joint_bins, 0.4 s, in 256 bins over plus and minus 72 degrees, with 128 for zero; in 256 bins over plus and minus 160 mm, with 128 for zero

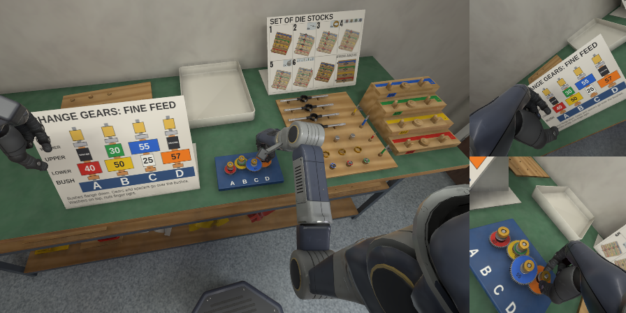R joints -4 14 17 94 14 -76 -29, 513 -223 57, -1 0 -100, 96 28 -1, 5, tips 14 32 124, 15 61 125, 7 44 65, -10 40 58, -21 40 53. L joints 76 96 -66 122 80 -83 48, 423 258 347, 0 0 -100, -100 0 0, 14, tips 15 -27 124, 15 -67 126, 7 -44 74, -10 -40 66, -21 -39 59. Torso joints 681. Base. Head -14 54. Camera 105 -17 682, 56 -14 -81, -25 -97 0

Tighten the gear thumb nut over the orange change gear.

114 124 124 132 89 133 195 0 128 128 128 128 128 128 128 129 126 128 129 127 128 128 127 128 128 128 128 128 128 128 36 128 128 128 128 128 128 128 128 128 128 128 128 128 128 128 128 128 128 128 128 128
